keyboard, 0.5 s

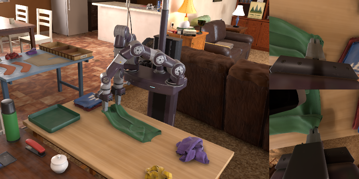R -80 831 1639, 0 100 0, -76 0 65, 3. L -161 832 1536, -1 100 -1, -75 0 66, 3. Base. Camera 1711, 2 40 91, 100 -5 0

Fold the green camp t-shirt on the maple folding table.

R> d10 r21 s8 x2 L> d10 r22 s8 x3
